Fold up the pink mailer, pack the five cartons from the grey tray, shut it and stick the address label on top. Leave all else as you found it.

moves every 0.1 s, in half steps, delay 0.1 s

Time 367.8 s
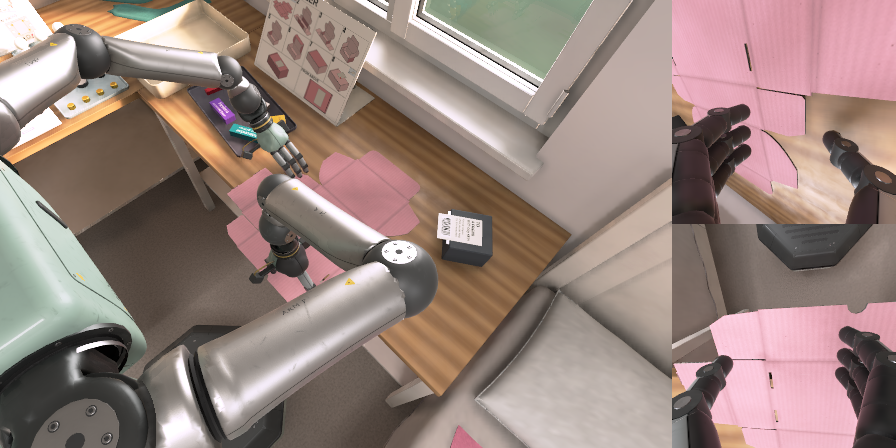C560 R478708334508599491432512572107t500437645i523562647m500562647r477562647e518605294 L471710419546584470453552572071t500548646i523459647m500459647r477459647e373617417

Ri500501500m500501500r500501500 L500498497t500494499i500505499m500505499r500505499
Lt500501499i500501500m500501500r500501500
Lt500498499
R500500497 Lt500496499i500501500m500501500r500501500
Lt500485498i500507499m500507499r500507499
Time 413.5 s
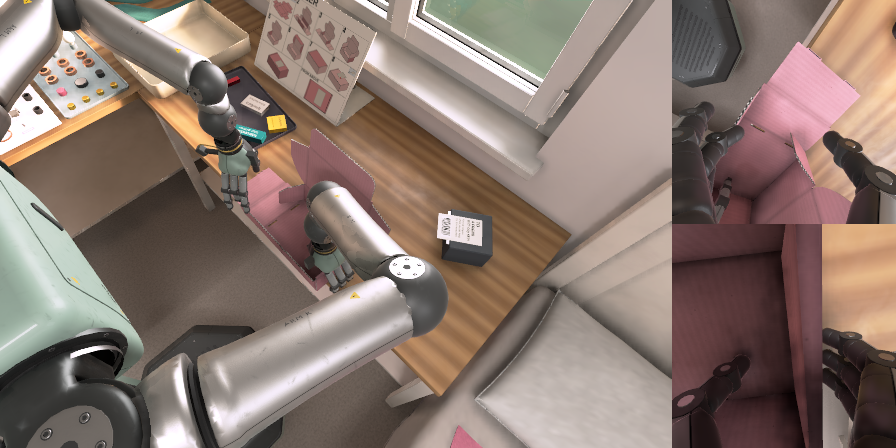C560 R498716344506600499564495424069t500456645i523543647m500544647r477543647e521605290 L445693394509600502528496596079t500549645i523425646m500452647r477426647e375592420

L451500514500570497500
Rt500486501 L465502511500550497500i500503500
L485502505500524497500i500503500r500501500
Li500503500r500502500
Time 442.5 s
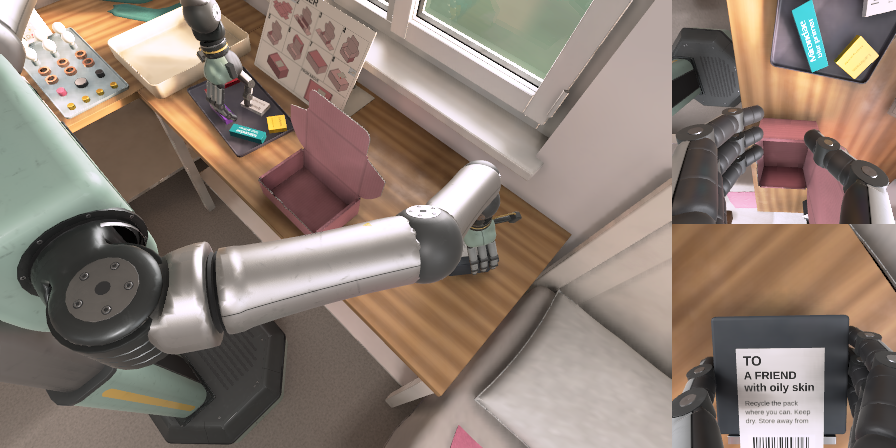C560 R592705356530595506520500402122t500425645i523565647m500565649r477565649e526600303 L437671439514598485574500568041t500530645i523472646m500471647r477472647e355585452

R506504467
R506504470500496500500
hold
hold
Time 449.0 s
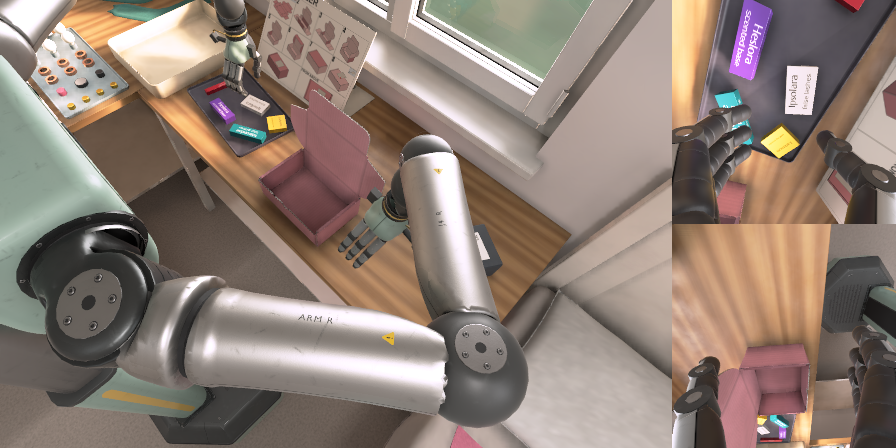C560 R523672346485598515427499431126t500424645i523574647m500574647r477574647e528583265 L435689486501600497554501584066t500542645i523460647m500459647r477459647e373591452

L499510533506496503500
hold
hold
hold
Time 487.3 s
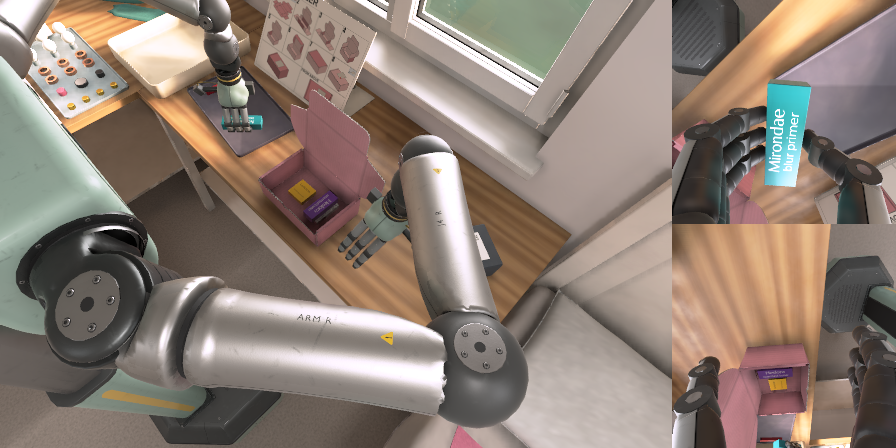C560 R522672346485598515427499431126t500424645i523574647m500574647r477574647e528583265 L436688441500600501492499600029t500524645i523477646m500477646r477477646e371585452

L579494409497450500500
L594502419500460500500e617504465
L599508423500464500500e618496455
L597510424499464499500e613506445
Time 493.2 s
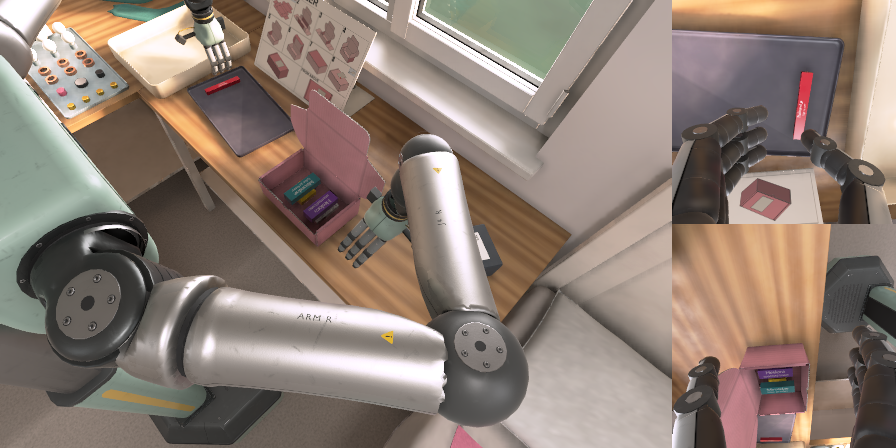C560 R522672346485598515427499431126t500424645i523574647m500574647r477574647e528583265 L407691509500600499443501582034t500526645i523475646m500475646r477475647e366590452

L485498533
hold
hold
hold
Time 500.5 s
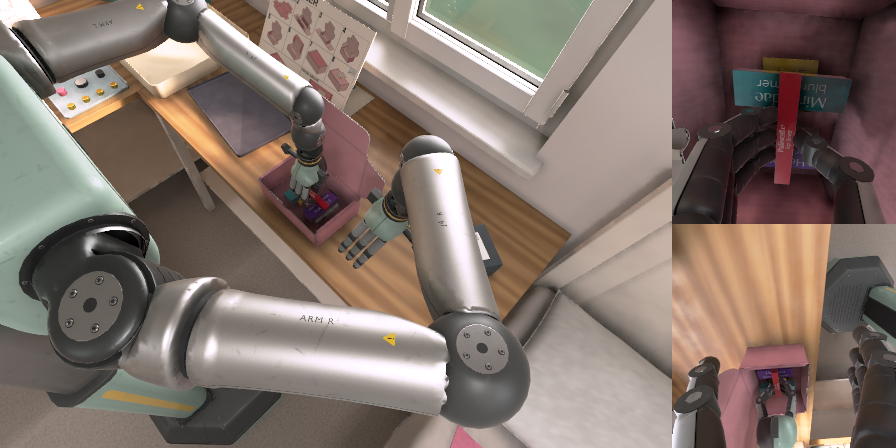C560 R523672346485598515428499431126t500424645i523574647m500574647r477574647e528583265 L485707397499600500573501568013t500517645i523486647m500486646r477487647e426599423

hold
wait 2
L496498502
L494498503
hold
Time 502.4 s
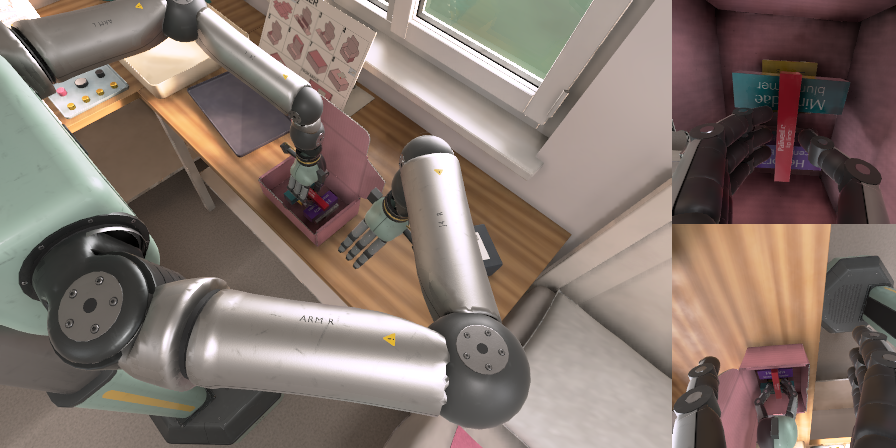C560 R523672346485598515427499431126t500424645i523574647m500574647r477574647e528583265 L484707397500600500573500568026t500524645i523479647m500480646r477480647e426599424

hold
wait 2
R496462527497500500500t500503500i500497500m500497500r500497500 L493448496t500502500i500498500m500497501r500497500e497464506
R497428555496502499500t500506500i500494500m500494500r500493500 L484398496t500505500i500494500m500494501r500494500e485434522
R496416574493500499500t500509500i500491500m500491500r500491500e495426586 L464386515497500497500t500506500m500493500r500493500e457428545
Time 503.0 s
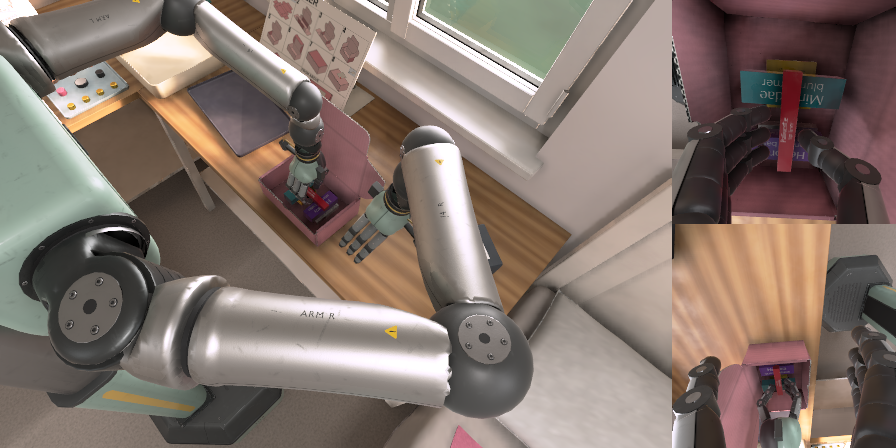C560 R523667350484598514427498431126t500426646i523572647m500572647r477572647e528582267 L484700397500600500573500568029t500524645i523478647m500478647r477478647e425596424

R500430578492500500500t500510500i500490500m500490500r500490500e488424596 L438406535493500496500e428442561
R515448592493500502500t500509499i500490499m500490499r500490499e485446608 L423418557491500492500
R522478593493500504500t500507499i500490499m500490499r500490499e480468616 L414434567491500492500m500499500
R527494587496500504500t500506500i500490500m500489500r500490500e474478614 L414442570490500493500
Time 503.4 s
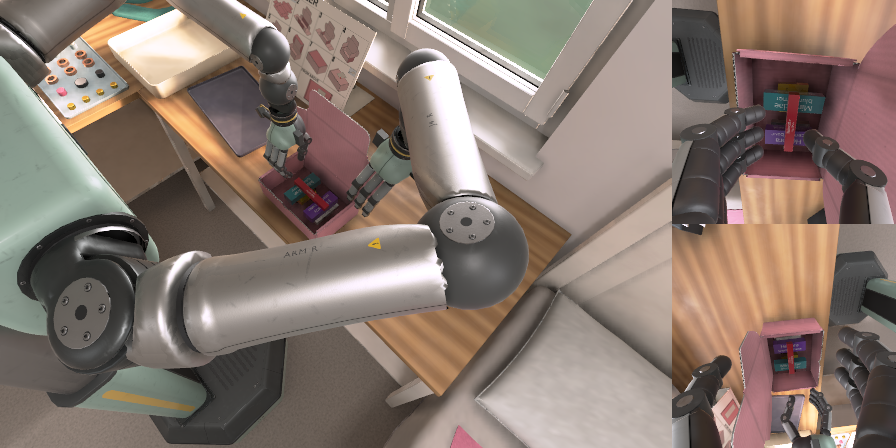C560 R525654368483598508427493432104t500437646i523559647m500559647r477559647e526568287 L471680405505600496573499568040t500529645i523473647m500472647r477472647e410582437

R527498576497500503500t500506499i500489500m500489500r500490500 L417442570490500493500
R520500560497500503500t500507499i500489500m500489500r500489500 L432438574490500493500
R514502546497502503500t500508499i500488500m500489500r500488500 L458438579489500497500
R509500525t500509500i500488500m500489500r500488500 L510444582490500502500
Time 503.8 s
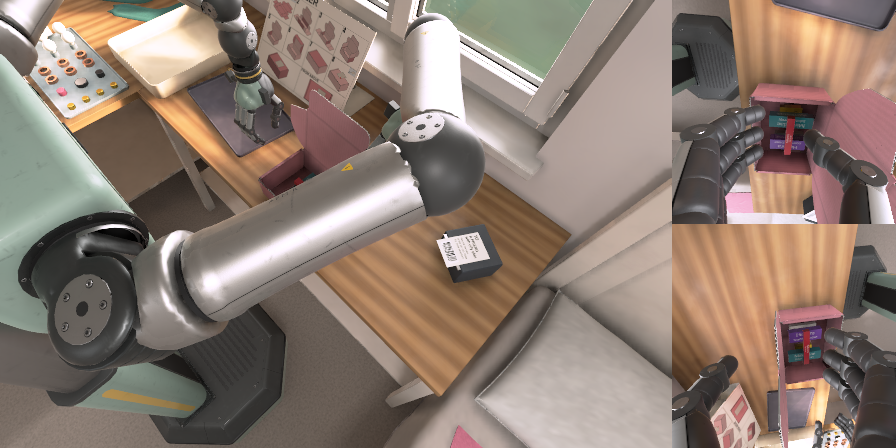C560 R530654384480598505428489432083t500444645i523546646m500546646r477546647e520566308 L455668421510599488573500568040t500529645i523473647m500472647r477472647e382577449

Rt500510500i500488500m500488500r500488500 L558454578492500506500
Rt500510500i500488500m500488500r500489500 L582460568493500510500e591464466
Rt500510500i500495500m500495500r500495500 L580468558495500509500e602460454
Rt500510500i500495500m500495500r500495500 L565470548497500506500
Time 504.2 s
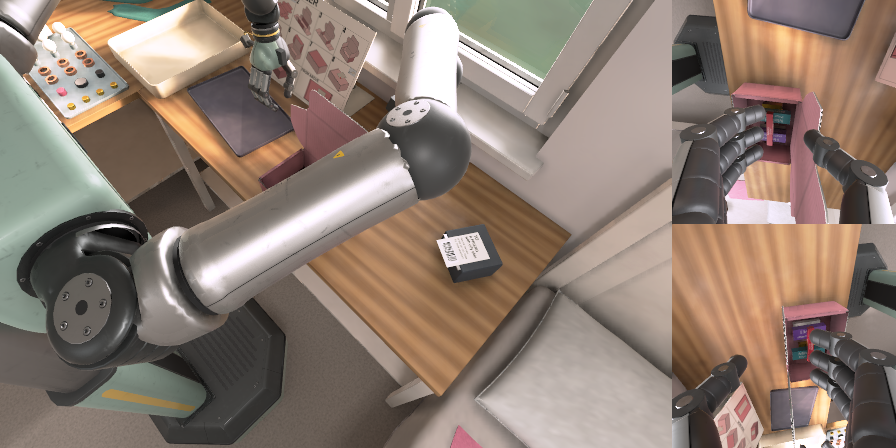C560 R531655386480598505427488433060t500454645i523532646m500532646r477533647e519566314 L467658438506598481573509568040t500529645i523473647m500472647r477472647e387571446

Rt500510500i500496500m500496500r500496500 L545476537499500504500
Rt500511500i500497500 L522486521
Rt500502500m500498500
Rt500507499i500495499m500495499r500495499
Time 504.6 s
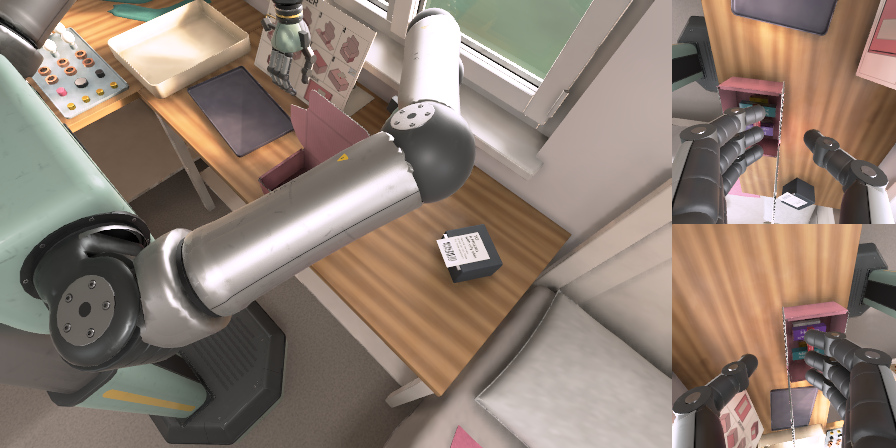C560 R531654386480598505427488432045t500465645i523529647m500528646r477529647e519566313 L475654444503598480572512568040t500529645i523473647m500472647r477472647e402568438

Rt500502500i500499500m500499500r500499500
Rt500501500
Rt500507499i500498500m500498500r500498500
Rt500501500i500501500m500502500r500501500 L498500496
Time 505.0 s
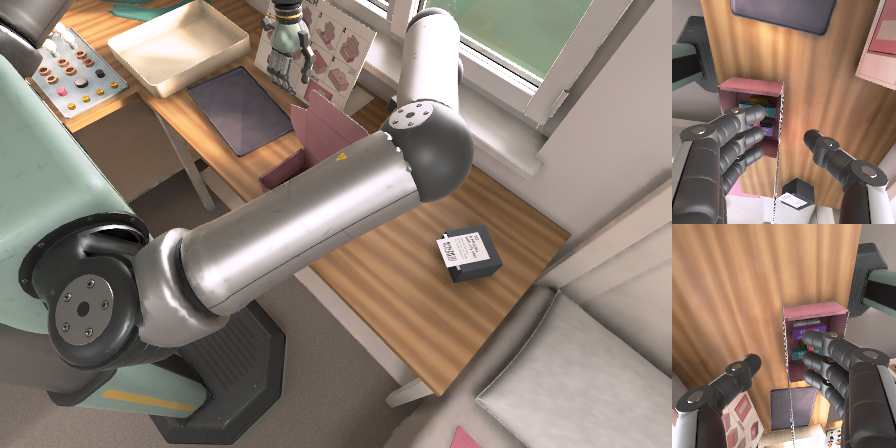C560 R531654386480598505427488433041t500468645i523527646m500526646r477527647e519566313 L475655444504598480572511568040t500529645i523473647m500472647r477472647e401568439

Rt500502500
L497500497
hold
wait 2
R490532499 L498532490
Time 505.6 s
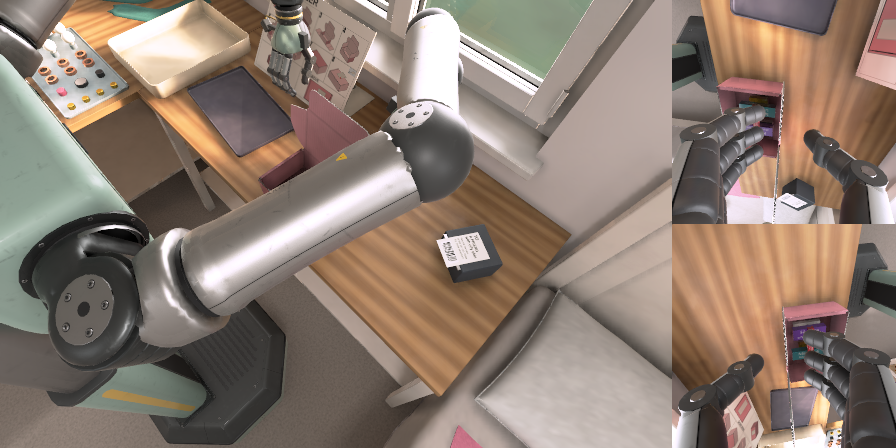C560 R531654386480598505427488433040t500470645i523528646m500528646r477528647e519566313 L475655444504598480572511568040t500529645i523473647m500472647r477472647e402568439

R483564500500502500500 L498564484500498500500
R482574499500504500500 L500574486
R483564500500506500500 L501566487500496500500
R484552499 L498554487
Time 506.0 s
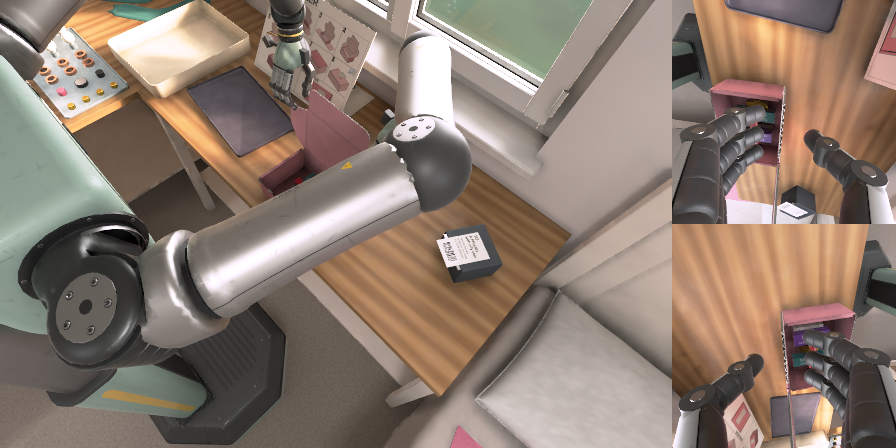C560 R529666386480598505426488434040t500470645i523528646m500528646r477528647e520573313 L476666442503598480572512569040t500529645i523473647m500472647r477472647e402574440

R487542496 L495542487500498500500
R491524497501502499500 L497524492
hold
hold
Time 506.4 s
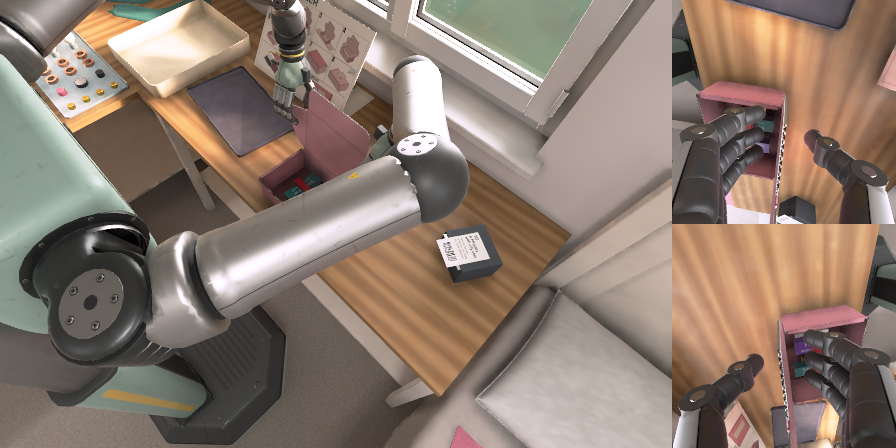C560 R527675386480598505425488435040t500470645i523528646m500528646r477528647e522578314 L476675440503598480571512570040t500529645i523473647m500472647r477472647e403580441

hold
hold
hold
L497496500
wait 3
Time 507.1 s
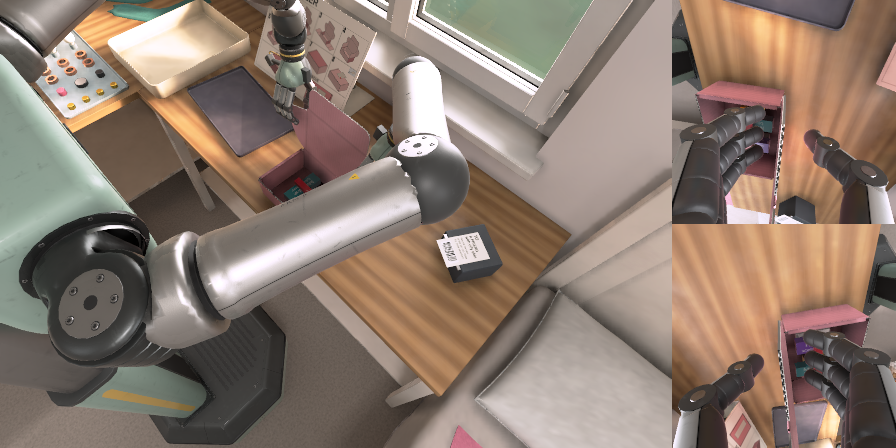C560 R527675386480598506424489435040t500470645i523528646m500528646r477528647e522578313 L476675440504598480571512570040t500529645i523473647m500472647r477472647e403580441

Rt500503500i500497500m500497500r500497500 Lt500496500i500505500m500504500r500504500
Rt500504500i500496500m500496500r500495500 Lt500494500i500506500m500505500r500506500
Rt500504500i500496500m500496500 Li500506500m500505500
Rt500504500i500496500m500496500r500495500 Lt500494500i500506500m500505500r500506500
Rt500504500i500496500m500496500r500495500 L497498497t500494500i500506500m500505500r500506500
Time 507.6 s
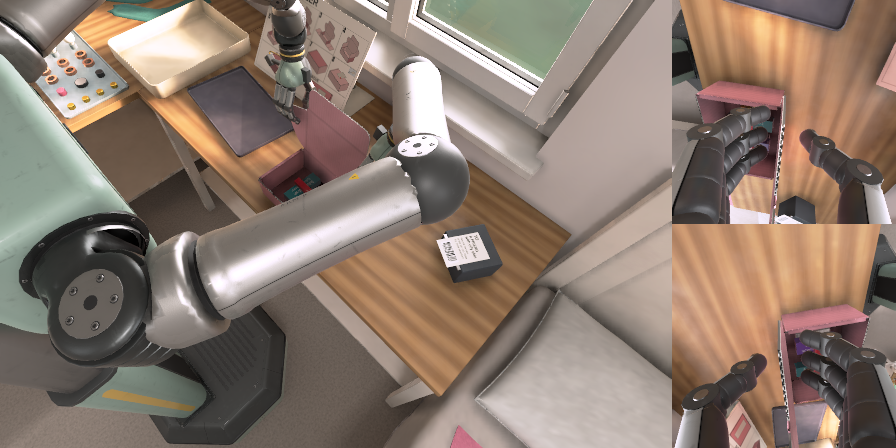C560 R527675386480598506424489435033t500474645i523524646m500525646r477523647e522578313 L476675440504598480571512570030t500524645i523478647m500477647r477477647e403580441

Rt500504500i500496500m500496500r500495500 Lt500494500i500507500m500505500r500506500
Rt500504500i500496500m500496500r500495500 Lt500494500i500507500m500505500r500506500
Rt500504500i500496500m500496500r500495500 Lt500494500i500507500m500505500r500506500
Rt500504500i500496500m500496500r500495500 Lt500494500i500507500m500505500r500506500
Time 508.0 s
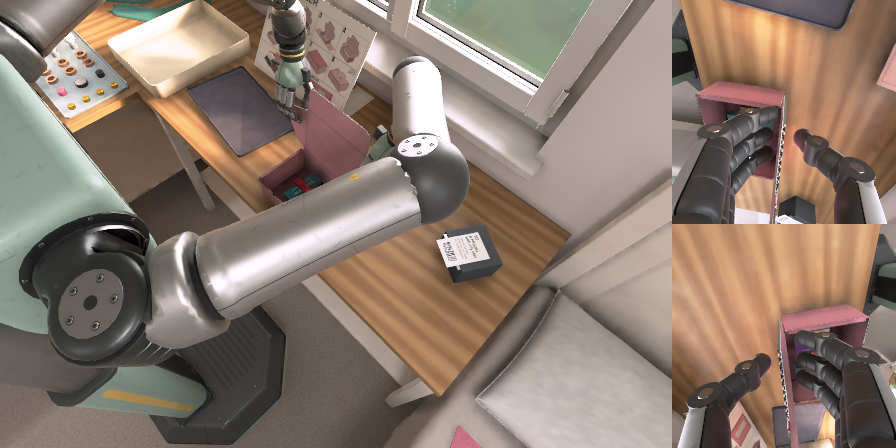C560 R527675386480598506424489435025t500478644i523520646m500521646r477518647e522578313 L476675440504598480571512570020t500519645i523485647m500482647r477483647e403580441

Rt500504500i500496500m500496500r500495500 Lt500494500i500507500m500505500r500506500
Rt500504500i500496500m500496500r500495500 Lt500494500i500507499m500505500r500506499
Rt500504500i500496500m500496500r500495500 Lt500494500m500505500r500506500
Rt500504500i500496500m500496500r500495500 Lt500494500m500506500r500506500
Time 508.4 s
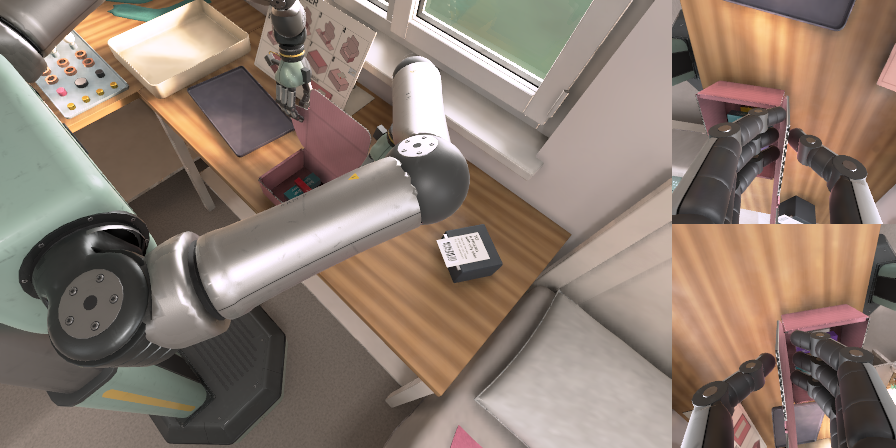C560 R527675386480598506424489435015t500483644i523515646m500515646r477512647e522578313 L476675440503598480571512570006t500511645i523493647m500488647r477491647e403580441

Rt500504500i500496500m500496500r500495500 Lt500499500i500501500m500506500r500501500
Rt500504500i500496500m500496500r500495500 Lt500500499m500506500r500500499
Rt500504500i500496500m500496500r500496500 Lt500492497i500505498m500502499r500506498
Rt500499500i500496500m500496500r500497500 Lt500486493i500508496m500504497r500509496
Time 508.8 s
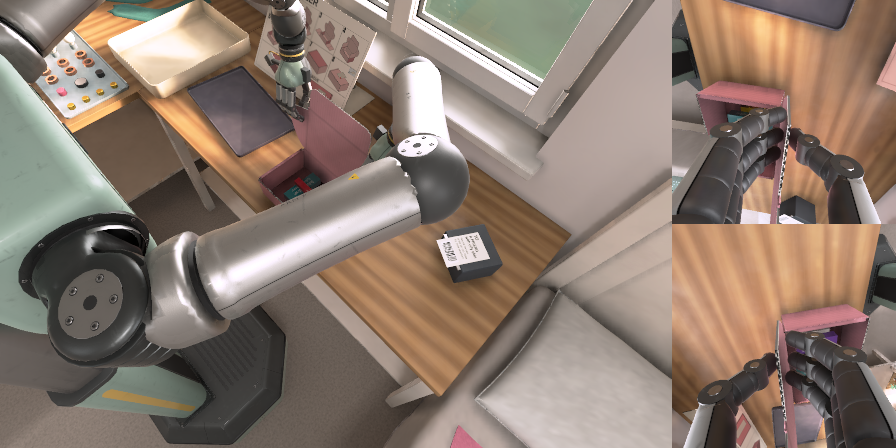C560 R527675386480598506424489435007t500487645i523510646m500511646r477507647e522578313 L476675440504598480571512570000t500511646i523494648m500493648r477491647e403580441

Ri500495500m500496500r500499499 Lt500482491i500510495m500506496r500511496
Rm500496500r500499499
Rt500502500i500500499m500499500r500498499
Rt500509497i500498498m500498498r500494498
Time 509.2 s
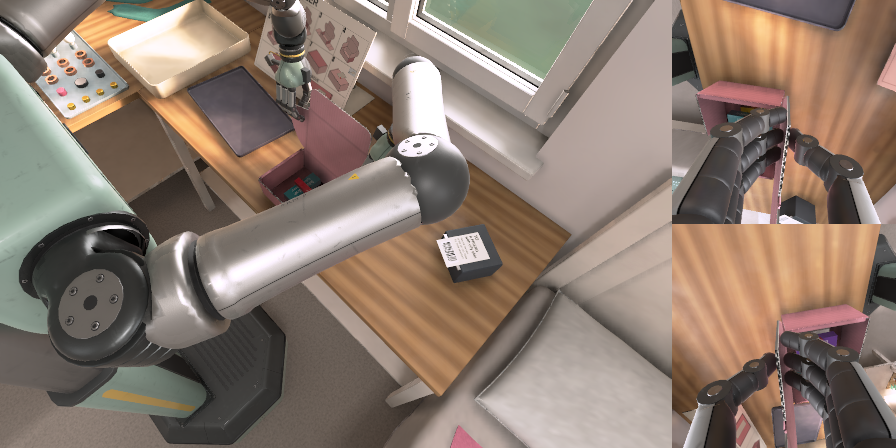C560 R527675386480598506424489435003t500486645i523506646m500506646r477506647e522578313 L476675440503598480571512570000t500509645i523495647m500493646r477493647e403580441

Rt500514494i500495497m500495497r500491496
Rt500515493m500494497r500491496
Ri500494498r500490496
hold
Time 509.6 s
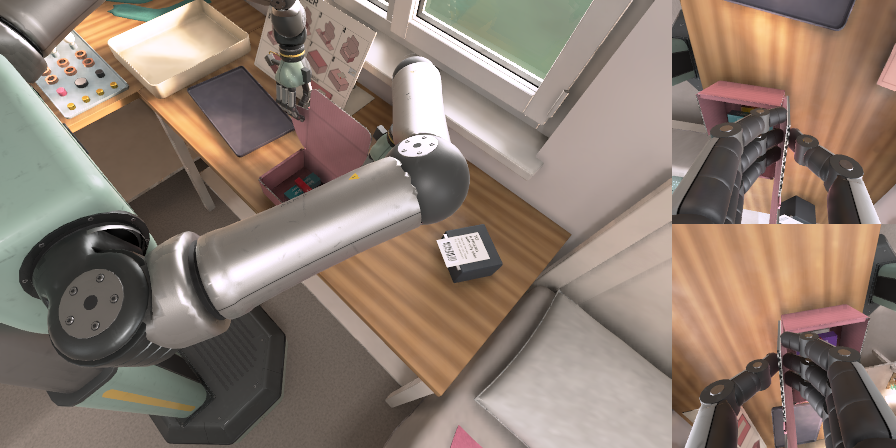C560 R527675386480598506425489435000t500489644i523505645m500505645r477505646e522578313 L476675440503598480571512570000t500509645i523495647m500493646r477493647e403580441

R496496496497508500500 L496498496500492500500
R491496495497522500500i500494497 L493498493500476503500
R489496492496534499500 L490496490500466506500
R487496493494538500500 L488496489500464506500
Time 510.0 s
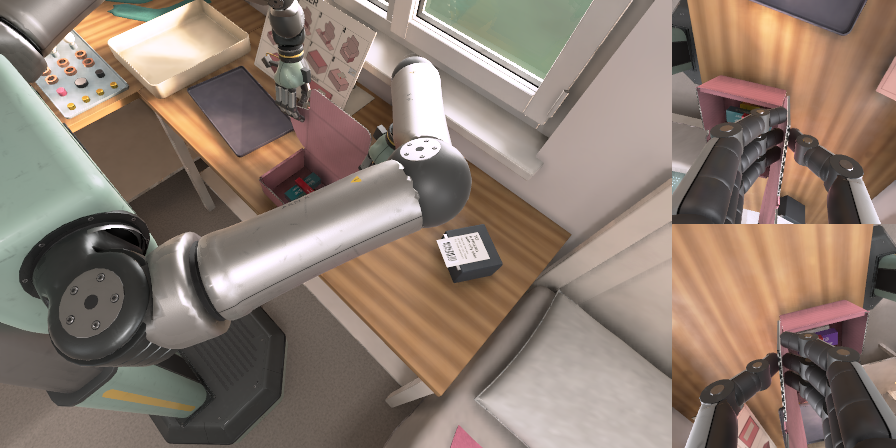C560 R526675385481598506418488444000t500489644i523505645m500505645r477505647e522578313 L475675440504598480562513577000t500509645i523495647m500493646r477492647e402580442

R487498493493538502500 L491498489500462506500
R487496493496538502500e503504494 L491498489499462504500
R487496493496538502500 L493496487497462506500
R487496493494538503500 L493496487497462506500t500484492r500512494e499506501
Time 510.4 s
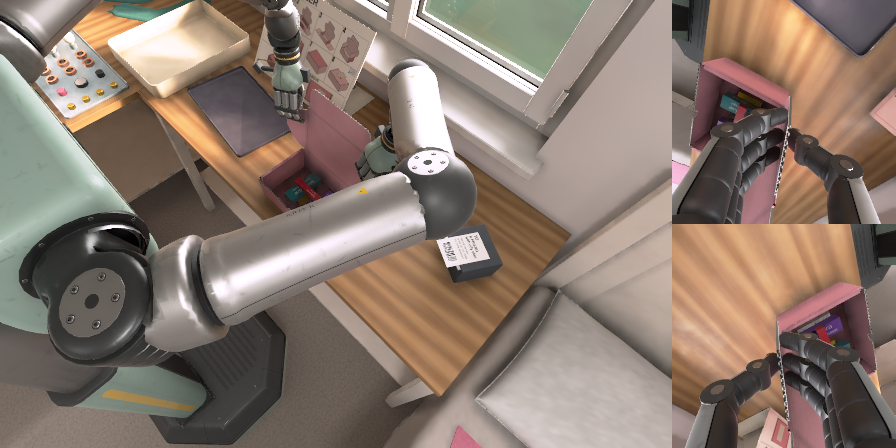C560 R523674384482598508406485470000t500489644i523504645m500505645r477505647e523580309 L474675437506598481538515591000t500509645i523496646m500493646r477491648e398582443

R487498496494538503500i500496498r500489494 L494498489497462506500e499504501
R487498496496538504500 L495498487496462504500
R487498496496536504500 L494496486494464503500
R487496496497538506500 L495496487494462503500i500507497
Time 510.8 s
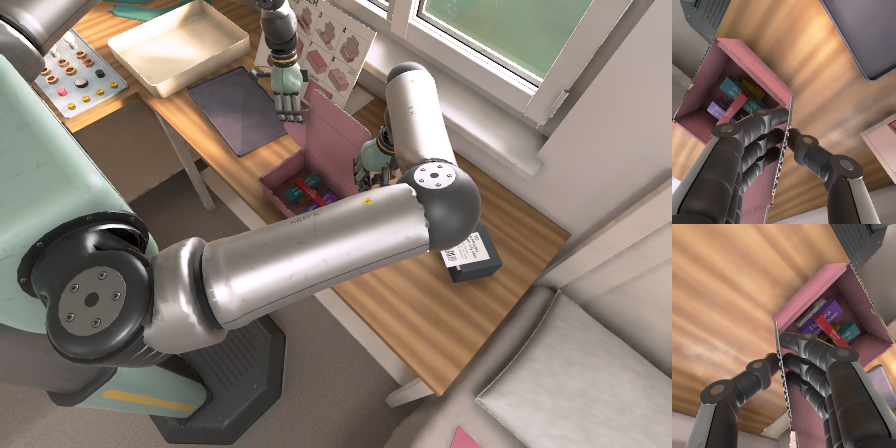C560 R521674384481598509402482494000t500489644i523504645m500505645r477506647e525581307 L473675435507598481514518597000t500509645i523496646m500493646r477491647e396583445

R486496497497538506500 L497498486494462503500
R486498497497536506500 L497498486494464503500
R486498500499538507500t500512494r500487494 L497496486493462502500
R486498500499538507500 L498498487493462502500
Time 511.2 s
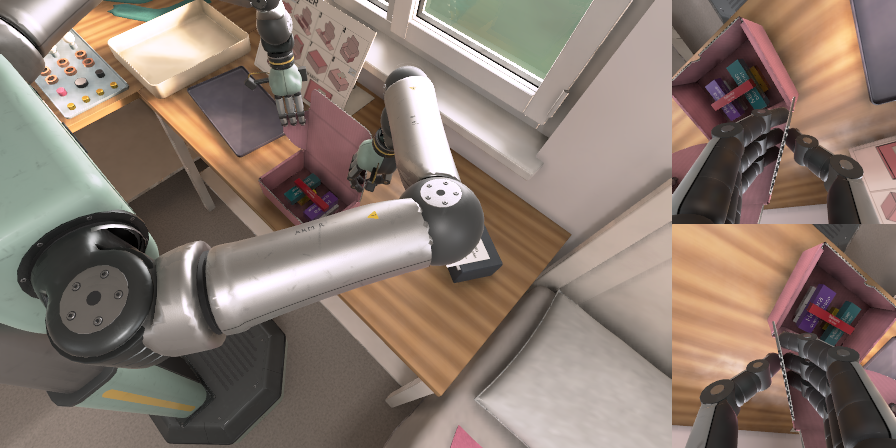C560 R518674384480597513406478525000t500489644i523504645m500505645r477506647e526584304 L473674432511597479483523596000t500509645i523496646m500493646r477490648e393586446

R486498500500538506500 L501498487493462499500r500515494
R486498500502538507500 L501498487493462499500
R487498502503538508500 L501498487493462499500
R486498503504538507500 L501498487491462497500
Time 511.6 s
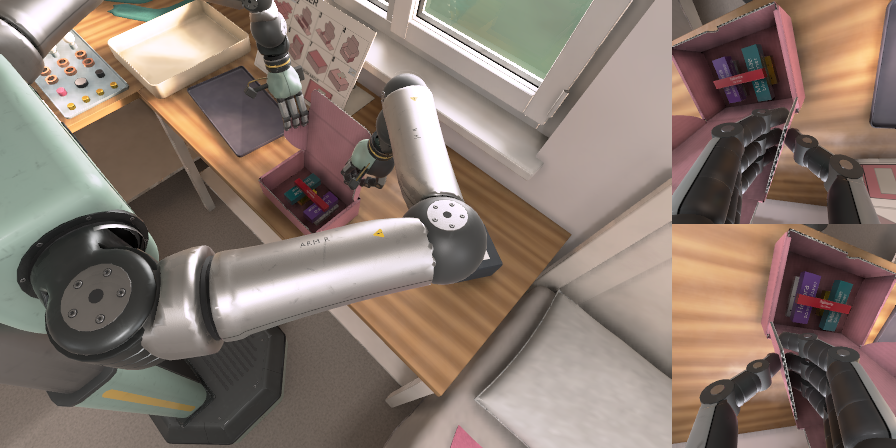C560 R516674384480596519418473550000t500489643i523504645m500505645r477506647e527588299 L473674430517596478457527586000t500508645i523496646m500493646r477490648e389590448

R487498505503536506500 L501498487493464496500
R487498505504536507500 L503498489493464496500e482510505
R489498506506538506500e505510480 L504498490493462496500
R489498506506538506500 L504498490494462494500
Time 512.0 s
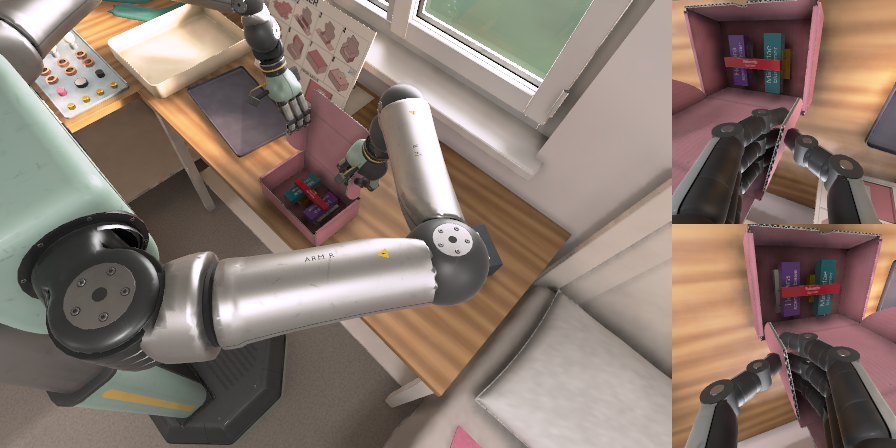C560 R514674386481594527436467569000t500490643i523504645m500506645r477506647e528591294 L474674427526594479437533570000t500508644i523496646m500492646r477489648e384593449

R487500505507536504500t500511496r500486494 L504498487494464492500t500485493i500506497m500507497r500517492
R486500503511534503500 L501500487497466489500
R483504495517522494500 L493502485504476484500
R478508482521504484500 L481506479514494477500
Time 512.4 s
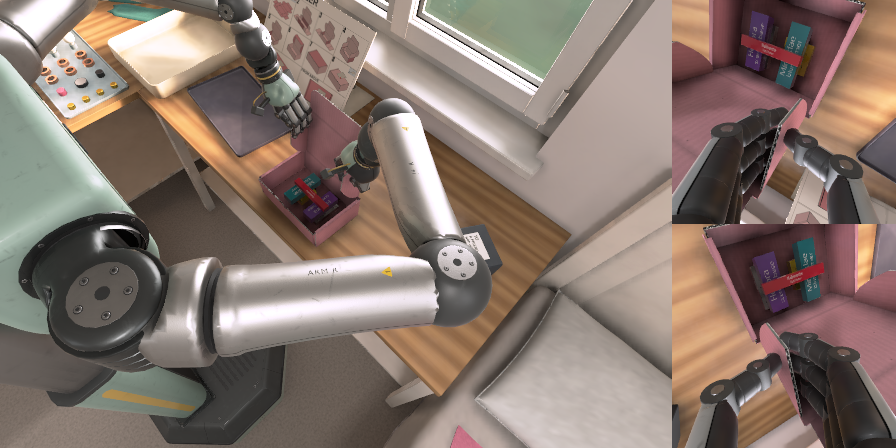C560 R511674387488592538455461581000t500490644i523505645m500506646r477506647e529594289 L476675425536592485423539551000t500508644i523495647m500492647r477490648e379596451

R473514474524492475500 L473512477522506474500
R471516472525490474500r500485492 L468514475525510471500
R473520474525494474500 L470518477525506471500
R473522477526498473500 L473520477523502473500
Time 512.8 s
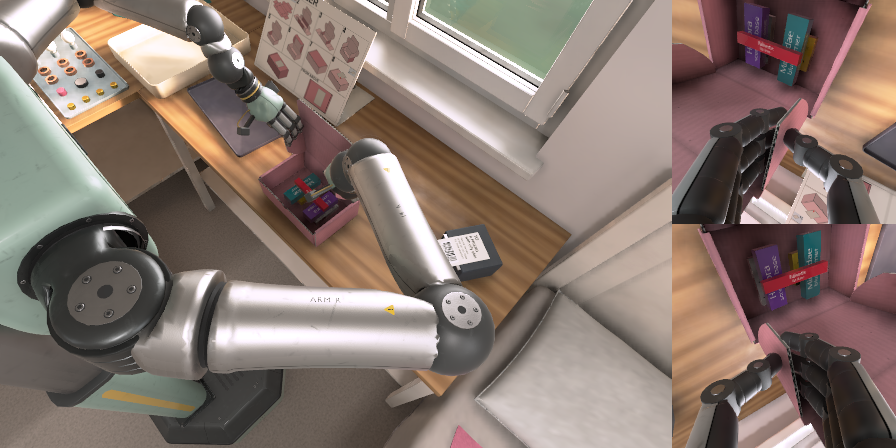C560 R506676383501585553445456571000t500490644i523505645m500506646r477506647e529599277 L471677420553585497434544561000t500508644i523495647m500492647r477490648e367601452

R473526477526498473500 L474524475525500471500t500487494i500509496m500508496
R474528478526498473500e488544444 L477526478525500471500
R476528479528500474500t500510496i500493497r500487493e482546447 L477526481525500474500
R478528482525500477500e476560447 L478526482524500475500
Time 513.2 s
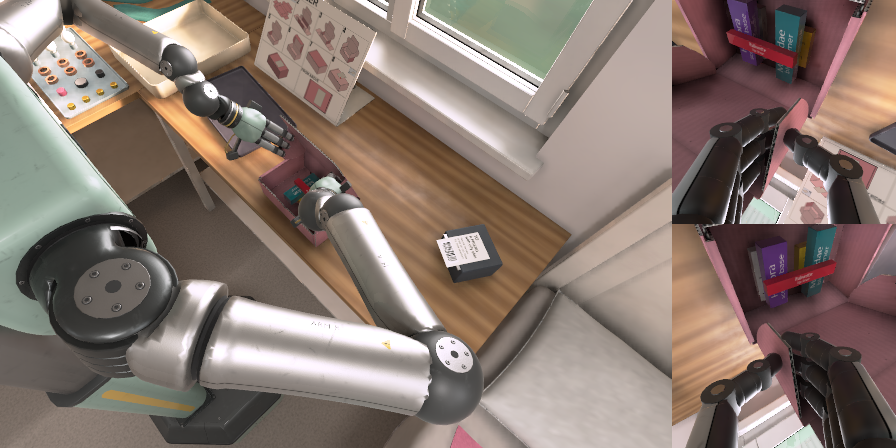C560 R501681378517571568436456562000t500490644i523506646m500506646r477505647e527607266 L466682416569571511443544569000t500508644i523494647m500492646r477491648e355610451

R481526485522500477500e469576454 L483526483521500476500e449570473
R483526486522500477500e464584463 L484528485521500476500e453584463
R486528486522500477500e458588474 L484530488521500476500e464588457
R488530489525500474500e453590483 L486532489522500474500e474590452
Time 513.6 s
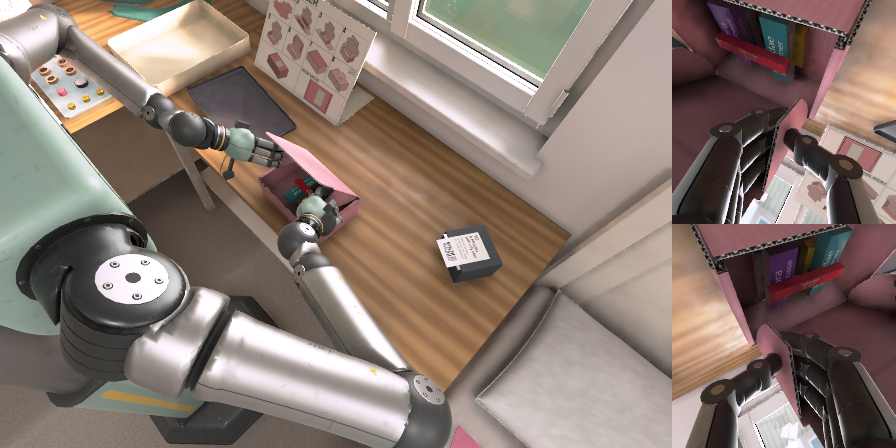C560 R498686376526559577430457557000t500490644i523506646m500506646r477505646e521621256 L463687413578559520449542575000t500508644i523494647m500492646r477491648e344624445

R490534487526500473500e452590495 L484536490525500471500e486586448
R491538489528500471500 L486540492528500471500
R493538490528500468500 L489540492528500471500
R491530492522502474500 L491532492521500476500
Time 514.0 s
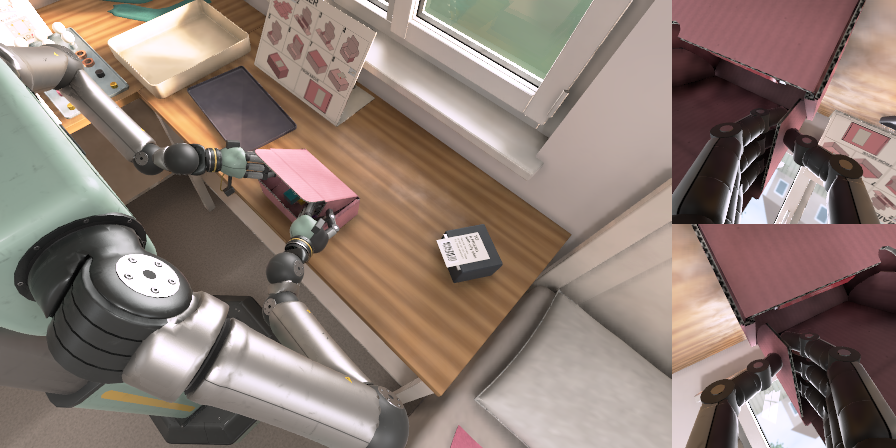C560 R496694373536536586421463548000t500490644i523506646m500506646r477506647e512639255 L460694411589536529458537583000t500508644i523495647m500492646r477490648e341641435

R496512496512502487500 L496516496511500486500
hold
hold
R499498499
